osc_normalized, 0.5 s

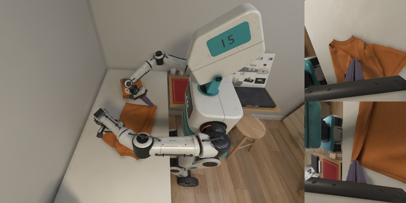R 361 -181 815, -66 9 -74, 74 -9 -67, 2. L 506 123 819, -38 5 -92, 92 -12 -38, 1. Base. Camera 309 506 1675, 4 -64 -77, -100 -8 1

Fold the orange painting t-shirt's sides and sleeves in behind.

[0.057, -0.007, -0.034, -0.008, -0.057, -0.002, 0.98, 0.052, -0.015, -0.040, -0.019, -0.078, -0.010, 1.00, 0.000, 0.000, 0.000]
